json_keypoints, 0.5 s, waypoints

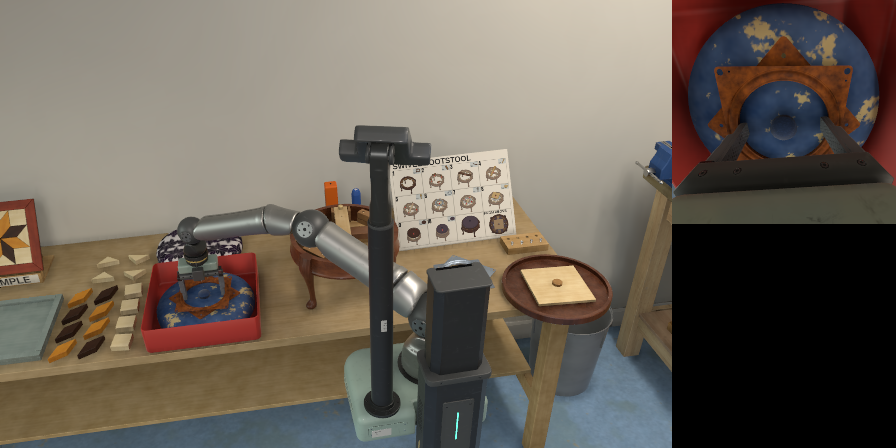R 428 585 68, 0 0 -100, -1 -100 0, 100. Base. Camera -1098 374 1224, 84 -11 -53, -16 -99 -5
{"arm": {"points": [428.2, 585.2, 187.6, 428.4, 645.2, 67.6, 427.5, 525.0, 67.7]}, "base": [0.0, 0.0, 0.000]}

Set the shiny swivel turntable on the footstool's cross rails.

{"arm": {"points": [427.9, 584.1, 202.9, 429.2, 640.7, 83.1, 426.5, 528.5, 82.6]}, "base": [-0.1, -0.5, 0.000]}
